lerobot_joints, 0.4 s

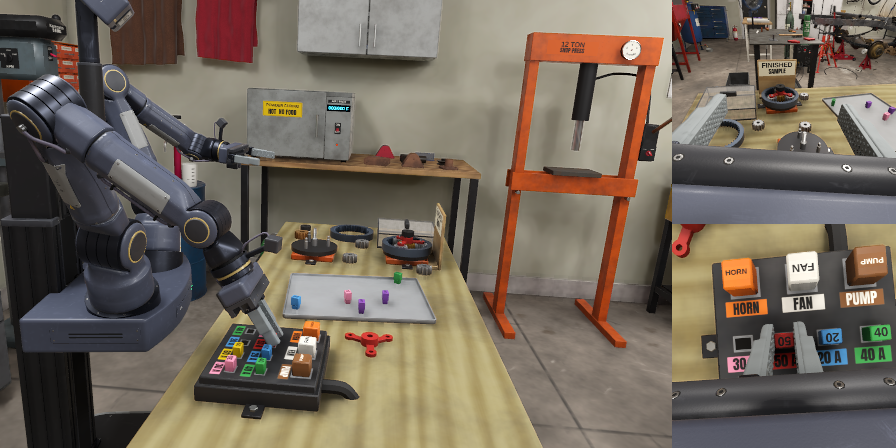R joints 106 15 76 113 145 -26 -5, 406 -475 59, 51 -9 -85, -18 -98 0, 18. L joints 44 -29 0 140 89 60 49, 360 271 266, 94 -34 -7, -35 -94 -6, 110. Torso joints 409. Base. Camera 411 -1292 472, 11 96 -25, 99 -10 5
{"right_j1.pos": 106.5, "right_j2.pos": 15.1, "right_j3.pos": 75.7, "right_j4.pos": 113.1, "right_j5.pos": 145.2, "right_j6.pos": -26.2, "right_j7.pos": -5.4, "right_grip.pos": 17, "left_j1.pos": 44.1, "left_j2.pos": -28.8, "left_j3.pos": -0.4, "left_j4.pos": 140.0, "left_j5.pos": 89.4, "left_j6.pos": 60.3, "left_j7.pos": 49.1, "left_grip.pos": 100, "t1.pos": 409.0, "forward.pos": 0.0, "left.pos": 0.0, "turn_left.pos": 0.0}

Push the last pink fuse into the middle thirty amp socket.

{"right_j1.pos": 109.3, "right_j2.pos": 14.3, "right_j3.pos": 79.0, "right_j4.pos": 112.5, "right_j5.pos": 147.2, "right_j6.pos": -27.6, "right_j7.pos": -6.8, "right_grip.pos": 28, "left_j1.pos": 44.1, "left_j2.pos": -28.7, "left_j3.pos": -0.5, "left_j4.pos": 140.1, "left_j5.pos": 89.5, "left_j6.pos": 60.3, "left_j7.pos": 49.0, "left_grip.pos": 100, "t1.pos": 409.2, "forward.pos": 0.0, "left.pos": 0.0, "turn_left.pos": 0.0}
